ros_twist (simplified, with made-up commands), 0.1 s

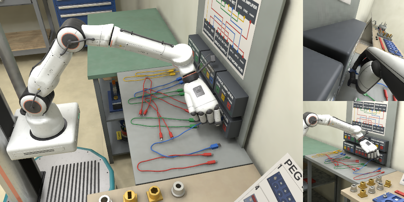R 779 -227 53, 32 -2 -95, 4 -100 3, 1, tips 26 50 154, 26 80 157, 9 65 88, -14 61 79, -32 59 72. Base. Camera 428 -953 775, 11 78 -62, 99 -16 -3

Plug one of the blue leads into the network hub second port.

twist: {linear: {x: 0.007, y: -0.003, z: 0.000}, angular: {x: -0.08, y: 0.02, z: -0.04}}
gripper: {position: 0.000}
thumb: {thumb_x: 0.000, thumb_y: 0.000, thumb_z: 0.000}
index: {index_x: 0.000, index_y: 0.000, index_z: 0.000}
middle: {middle_x: 0.000, middle_y: 0.000, middle_z: 0.000}
ring: {ring_x: 0.000, ring_y: 0.000, ring_z: 0.000}
little: {little_x: 0.000, little_y: 0.000, little_z: 0.000}
cmd_vel: {linear: {x: 0.000, y: 0.000}, angular: {z: 0.00}}
